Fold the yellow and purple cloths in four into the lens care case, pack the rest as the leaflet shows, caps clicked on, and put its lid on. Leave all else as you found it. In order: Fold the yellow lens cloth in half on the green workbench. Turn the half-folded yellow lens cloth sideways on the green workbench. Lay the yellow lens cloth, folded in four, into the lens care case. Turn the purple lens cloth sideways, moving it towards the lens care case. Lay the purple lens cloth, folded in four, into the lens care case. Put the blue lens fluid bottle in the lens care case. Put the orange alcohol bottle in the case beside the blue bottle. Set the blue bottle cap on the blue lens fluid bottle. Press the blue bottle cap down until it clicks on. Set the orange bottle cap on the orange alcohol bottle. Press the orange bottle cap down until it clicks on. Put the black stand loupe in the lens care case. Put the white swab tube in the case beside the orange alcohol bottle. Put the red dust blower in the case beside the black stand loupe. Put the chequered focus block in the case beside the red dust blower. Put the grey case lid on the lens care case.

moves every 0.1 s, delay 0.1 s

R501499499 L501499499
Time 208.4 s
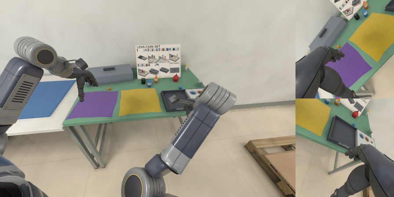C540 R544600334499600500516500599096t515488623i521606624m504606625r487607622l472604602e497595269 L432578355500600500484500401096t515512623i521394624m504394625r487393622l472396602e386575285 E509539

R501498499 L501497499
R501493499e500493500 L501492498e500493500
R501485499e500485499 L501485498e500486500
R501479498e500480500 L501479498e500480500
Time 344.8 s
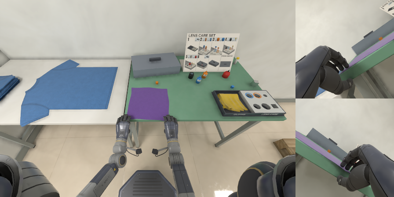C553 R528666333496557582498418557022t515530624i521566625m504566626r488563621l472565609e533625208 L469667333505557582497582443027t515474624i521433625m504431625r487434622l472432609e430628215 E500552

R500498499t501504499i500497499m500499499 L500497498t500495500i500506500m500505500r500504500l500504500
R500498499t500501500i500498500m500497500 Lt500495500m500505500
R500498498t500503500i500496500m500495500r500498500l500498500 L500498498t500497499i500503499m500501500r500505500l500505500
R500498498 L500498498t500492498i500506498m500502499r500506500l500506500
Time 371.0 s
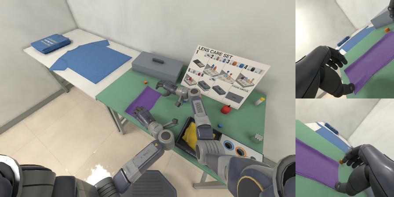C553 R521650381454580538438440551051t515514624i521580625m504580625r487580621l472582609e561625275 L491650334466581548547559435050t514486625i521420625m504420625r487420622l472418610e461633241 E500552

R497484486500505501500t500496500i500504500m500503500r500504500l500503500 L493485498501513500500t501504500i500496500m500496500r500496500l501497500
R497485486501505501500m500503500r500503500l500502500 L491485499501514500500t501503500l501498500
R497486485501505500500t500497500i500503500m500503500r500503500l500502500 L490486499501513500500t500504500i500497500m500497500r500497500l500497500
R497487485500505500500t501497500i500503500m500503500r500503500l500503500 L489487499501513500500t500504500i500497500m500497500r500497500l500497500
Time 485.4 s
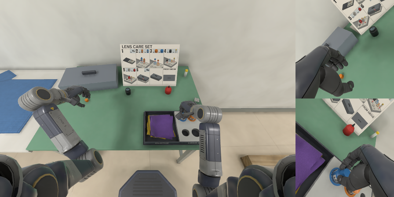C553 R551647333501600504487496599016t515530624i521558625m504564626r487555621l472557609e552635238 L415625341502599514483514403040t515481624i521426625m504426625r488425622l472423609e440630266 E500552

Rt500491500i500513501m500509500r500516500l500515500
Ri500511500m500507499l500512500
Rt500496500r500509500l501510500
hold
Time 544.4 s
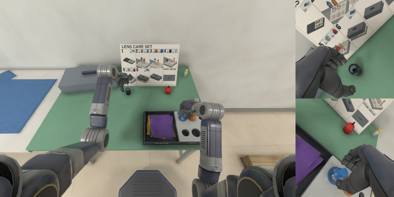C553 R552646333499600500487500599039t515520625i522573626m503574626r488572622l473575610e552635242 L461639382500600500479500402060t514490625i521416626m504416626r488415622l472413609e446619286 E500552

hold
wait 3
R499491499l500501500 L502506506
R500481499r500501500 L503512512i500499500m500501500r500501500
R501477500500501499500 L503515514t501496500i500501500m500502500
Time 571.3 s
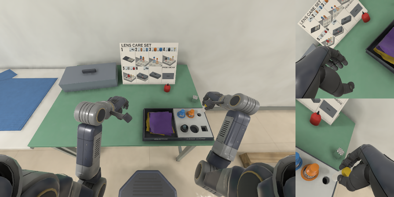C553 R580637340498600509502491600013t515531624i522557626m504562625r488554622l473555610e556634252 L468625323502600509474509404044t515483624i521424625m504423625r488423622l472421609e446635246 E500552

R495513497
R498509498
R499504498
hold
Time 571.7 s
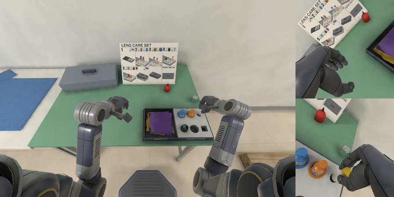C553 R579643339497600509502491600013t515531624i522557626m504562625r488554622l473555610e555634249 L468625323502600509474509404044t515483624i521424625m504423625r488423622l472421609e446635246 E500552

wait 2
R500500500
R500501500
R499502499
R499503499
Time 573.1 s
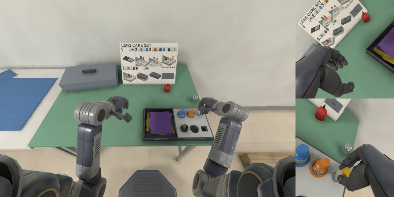C553 R579646339497600509502491600013t515531624i522557626m504562625r488554622l473555610e554635247 L468625323502600509474509404044t515483624i521424625m504423625r488423622l472421609e446635246 E500552

R500503499
R500503499
R499503499
R499503499
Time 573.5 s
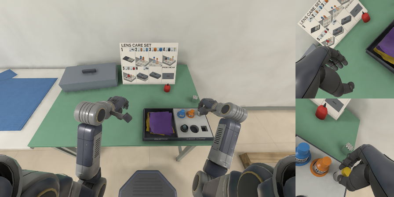C553 R579648339497600509502491600013t515531624i522557626m504562625r488554622l473555610e554635247 L468625323502600509474509404044t515483624i521424625m504423625r488423622l472421609e446635246 E500552

R500503499
R500502499
R500501499
hold
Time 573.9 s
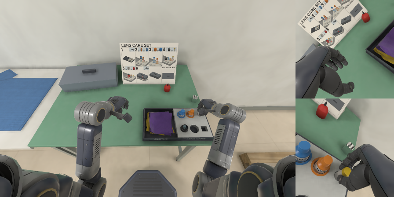C553 R579649339497600509502491600013t515531624i522557626m504562625r488554622l473555610e553635246 L468625323502600509474509404044t515483624i521424625m504423625r488423622l472421609e446635246 E500552

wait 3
R500500499
hold
hold
Rt501505499i499496499m500498500
Rt499500500i500499500m500499500
Rt500498500i500501500m500502500r500502500l500502500
Rt500497500i500503500m500503500r500503500l500503500
Rt500497500i500504500m500504500r500505500l500505500
R500500500t500493500i500512500m500508500r500511500l500509500
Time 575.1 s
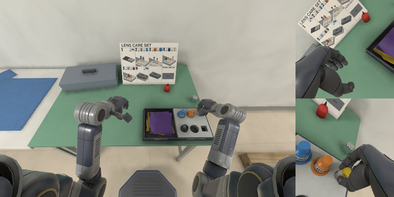C553 R579649339497600509502491600017t515529624i521558626m504564625r488555622l473557610e553635246 L468625323502600509474509404044t515483624i521424625m504423625r488423622l472421609e446635246 E500552

Rt500492500i500514499m500508500r500515500l500516500
Rl500511500
Rt500497500i500505500r500509500l500509500
Rr500504500l500505499
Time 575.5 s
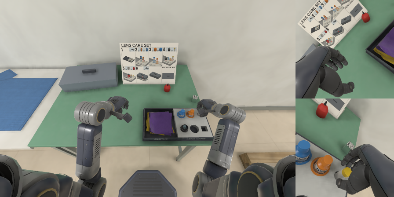C553 R579650339497600509502491600036t515521624i521572625m504572625r487570622l473571610e553635246 L468625323502600509474509404044t515483624i521424625m504423625r488423622l472421609e446635246 E500552

hold
hold
hold
hold
R500490498i500501500m500501500r500501500l500501500
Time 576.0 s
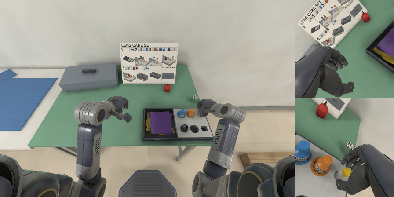C553 R579650339497600509502491600038t515520624i521573626m504573625r487573622l473576609e553635246 L468625323502600509474509404044t515483624i521424625m504423625r488423622l472421609e446635246 E500552

R500480499t500498500i500502500m500503500r500503500l500502500
R500475500
R498476501t500496500i500503500m500503500r500503500l500503500
R492481508499498499500i500503500m500503500r500503500l500503500
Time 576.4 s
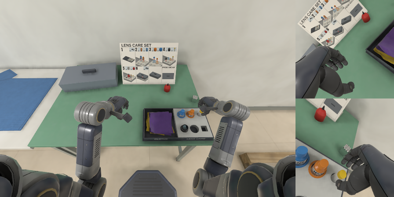C553 R579643339497600509502491600041t514519624i521575626m504575625r487576622l473577609e555634249 L468625323502600509474509404044t515483624i521424625m504423625r488423622l472421609e446635246 E500552

R485487517t501497500i499503500r500503500l500503500
R477491527499498499500t501496500i499504500m500503500r500504500l500504500
R471493534499497499500m500503500
R468494538499497499500t500496500i500504500m500504500r500504500l500504500
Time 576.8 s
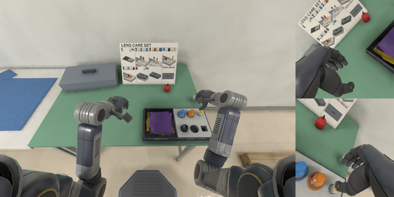C553 R573636347498600507499493600048t515515624i521578626m504578625r487579622l472581609e557633258 L468625323502600509474509404044t515483624i521424625m504423625r488423622l472421609e446635246 E500552

R467495538499498499500t500497500
R470497536500498499500t500496500i500504500m500504500r500503500
R474499533500498499500r500503500l500503500
R475500531t500497500i500503500m500503500
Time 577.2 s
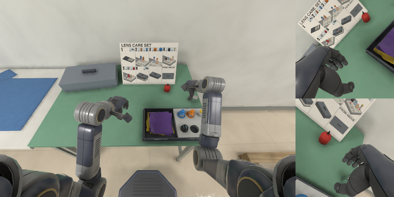C553 R558635365500600505494495600058t515511624i521583626m504583625r487584622l472585609e558626274 L468625323502600509474509404044t515483624i521424625m504423625r488423622l472421609e446635246 E500552

R476501531500499500500t500497500i500502500m500502500r500503500l501501501
R476503531m500502500
R477504531500499500500t500498500i500502500m500502500r500502500l500502500
R478505530
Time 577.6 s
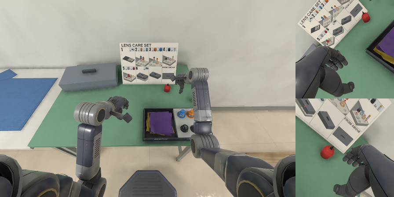C553 R548636378500600504493496600063t515508624i521585626m504586625r487586622l473587610e556622282 L468625323502600509474509404044t515483624i521424625m504423625r488423622l472421609e446635246 E500552

R481505527501499500500t500499500r500501500
R485505521501499500500t500499500m500501500
R489504514
R495502507
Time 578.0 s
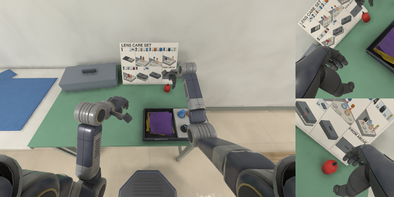C553 R539639391500600503491497600066t515507624i521587626m504587625r487588622l472590609e553614291 L468625323502600509474509404044t515483624i521424625m504423625r488423622l472421609e446635245 E500552

hold
R500499499
hold
hold
R498503502
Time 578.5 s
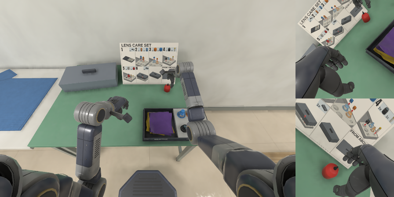C553 R538639393500600504492496600066t515506624i521587626m504588625r487588622l472590609e552614292 L468625323502600509474509404044t515483624i521424625m504423625r488423622l472421609e446635246 E500552

R496507505
R495511508
R495515509
R496519506500499500500
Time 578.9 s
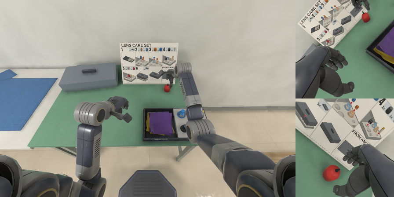C553 R537642395500600504491496600066t515506624i521587626m504588625r487588622l472590609e552613293 L468625323502600509474509404044t515483624i521424625m504423625r488423622l472421609e446635246 E500552

R497520504
R498520502500500500500
R499518501
R499515499
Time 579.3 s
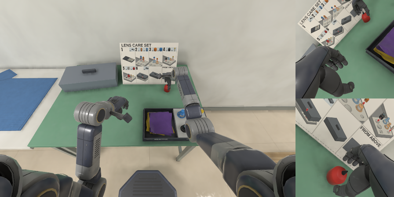C553 R535652398500600503491497600066t515506624i521587626m504588625r487588622l472590609e551612294 L468625323502600509474509404044t515483624i521424625m504423625r488423622l472421609e446635246 E500552

R500512499
R500506499
hold
hold
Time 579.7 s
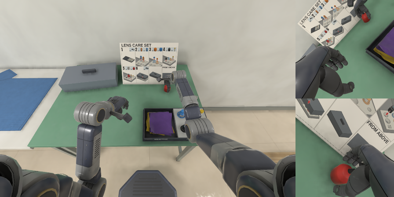C553 R535657398500600503491497600066t515506624i521587626m504588625r487588622l472590609e551612293 L468625323502600509474509404044t515483624i521424625m504423625r488423622l472421609e446635245 E500552

hold
hold
hold
R500498499
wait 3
Rt500505500i500497500m500495500r500495500l500496500
hold
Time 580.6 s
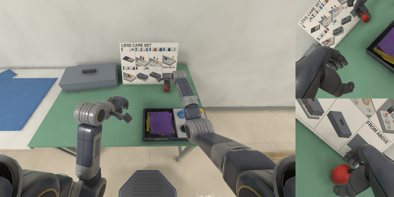C553 R535656398500600503491497600066t515506624i521587626m504588625r487588622l472590609e551612293 L468625323502600509474509404044t515483624i521424625m504423625r488423622l472421609e446635246 E500552

Rt500505500m500495500r500495500l500496500
Rt500505500i500497500m500495500r500495500l500496500
Rt500504500i500496500m500495500r500495500l500495500
Rt500504500m500495500r500495500
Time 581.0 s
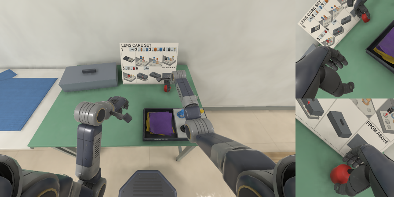C553 R535656398500600503491497600056t515512624i521584626m504582625r487582622l472584609e551612293 L468625323502600509474509404044t515483624i521424625m504423625r488423622l472421609e446635246 E500552

Rt500504500i500496500m500495500r500495500l500496500
Rt500504500i500495500m500495500r500495500l500496500
Rt500504500i500494500m500495500r500495500l500496500
Rt500499500i500494500m500498500r500495500l500496500
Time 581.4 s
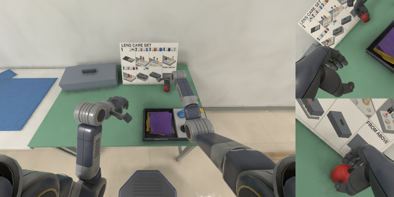C553 R535656398500600503491497600045t515516624i521577626m504575626r487575622l472578609e551612293 L468625323502600509474509404044t515483624i521424625m504423625r488423622l472421609e446635246 E500552

Ri500494500m500500499r500495500l500496500
Ri500493500r500495500l500495500
Ri500496500r500495500l500495500
Rt500506499i500498499m500498500r500498500l500496500
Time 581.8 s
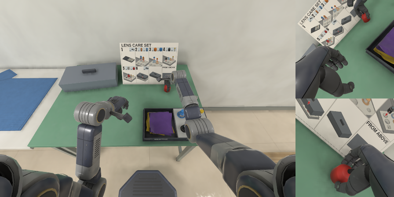C553 R535656398500600503491497600044t515515625i521572626m504574625r487569622l472573609e551612293 L468625323502600509474509404044t515483624i521424625m504423625r488423622l472421609e446635246 E500552

Rt501512499i500497499m500497500
Rt501515498i500495498m500496500
Rt501512499i500493499
Rt501512498i500491498m500495499r500498500l500498500
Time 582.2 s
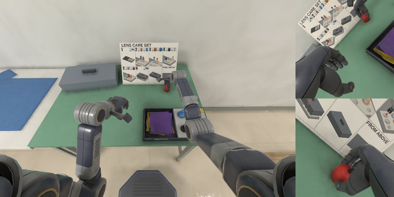C553 R535656398500600503491497600040t515518624i521572626m504574625r487567622l472569609e550612293 L468625323502600509474509404044t515483624i521424625m504423625r488423622l472421609e446635246 E500552

Rt500507499i500493499m500496499
hold
hold
R501490498t500508499
R501480497
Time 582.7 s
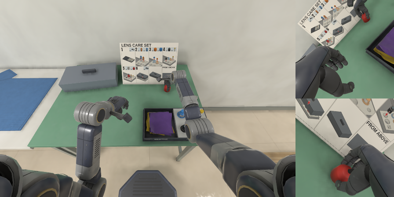C553 R535656398500600503491497600038t515518624i521570626m504572625r487565622l472568609e551612293 L468625323502600509474509404044t515483624i521424625m504423625r488423622l472421609e446635246 E500552

R502473494
R503470491
R506472485499502500500
R510476478499503500500t501509499
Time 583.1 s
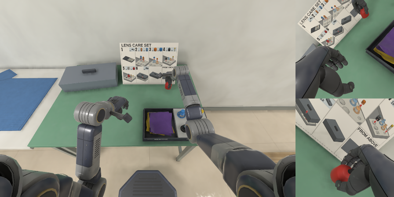C553 R536646396500600504491496600038t515518624i521570626m504572625r487565622l472568609e551613293 L468625323502600509474509404044t515483624i521424625m504423625r488423622l472421609e446635245 E500552

R515479470499503500500
R518480464499503500500t501510499
R520483460499503500500t501511498i500494498
R521487457499503500500i500493498m500497499
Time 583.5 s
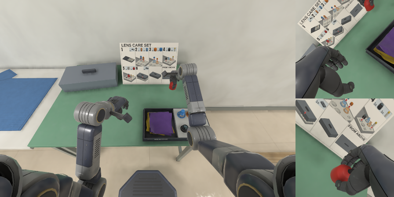C553 R542636384500600503496497600038t515518624i521570626m504572625r487565622l472567609e553619286 L468625323502600509474509404044t515483624i521424625m504423625r488423622l472421609e446635245 E500552

R519492457499502500500
R518496459499502500500i499493499
R516498460
R515499459
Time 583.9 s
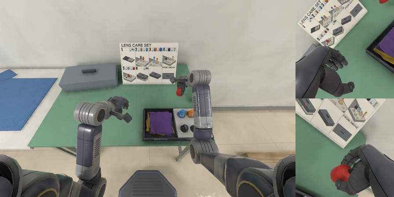C553 R551632365500600503500497600037t515519624i521570625m504572625r487565622l472567609e555626275 L468625323502600509474509404044t515483624i521424625m504423625r488423622l472421609e446635246 E500552

R515500458
R515501458
R515501458499500500500
R514501459
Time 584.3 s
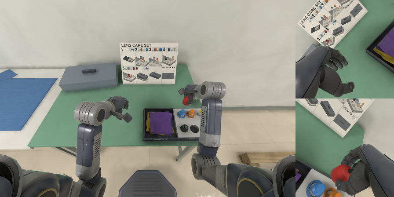C553 R557632347500600502500498600037t515519624i521570625m504572625r487565622l472567609e555632262 L468625323502600509474509404044t515483624i521424625m504423625r488423622l472421609e446635246 E500552

R512501460
R511503461
R510507462
R509512464t501508499i500494499
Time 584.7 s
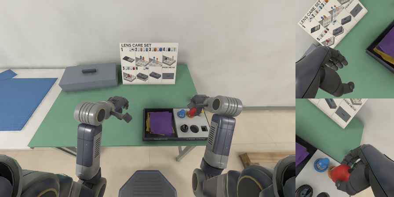C553 R563633330500600502500498600037t515519624i521570625m504572625r487565622l472567609e553634248 L468625323502600509474509404044t515483624i521424625m504423625r488423622l472421609e446635246 E500552

R506520470t501507499i500495499
R503526478
R502525488
R500519495
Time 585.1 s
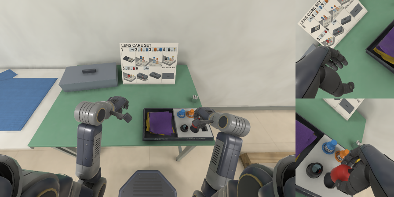C553 R566641317500600502500498600037t516519624i521570626m504572625r487565622l472567609e548634230 L468625323502600509474509404044t515483624i521424625m504423625r488423622l472421609e446635246 E500552

R499511498
hold
hold
hold
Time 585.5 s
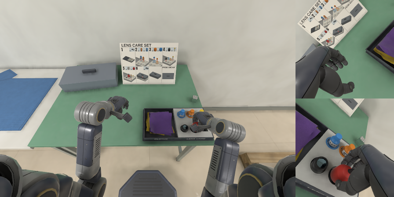C553 R566647316500600502500498600038t516519624i521570626m504572625r487565622l472567609e546633225 L468625323502600509474509404044t515483624i521424625m504423625r488423622l472421609e446635246 E500552

R500499499
R500500499
R500501499
R500502499
R500503499
R500503499
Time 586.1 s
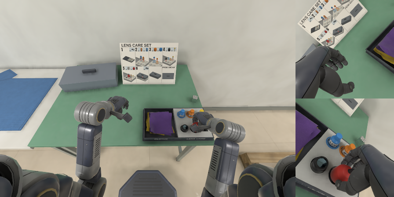C553 R566648316500600502500498600038t516519624i521570626m504572625r487565622l472567609e546633225 L468625323502600509474509404044t515483624i521424625m504423625r488423622l472421609e446635246 E500552

R500503499
R500504499
R500504499
R500503499
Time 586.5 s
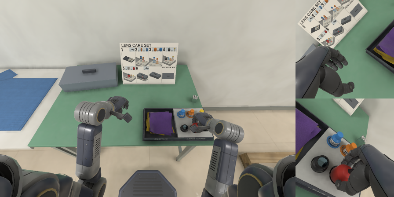C553 R566650316500600501500499600038t516519624i521570626m504572625r487565622l472567609e546633224 L468625323502600509474509404044t515483624i521424625m504423625r488423622l472421609e446635246 E500552

R500503499
R500503499
R499503499
R499503499t499507499
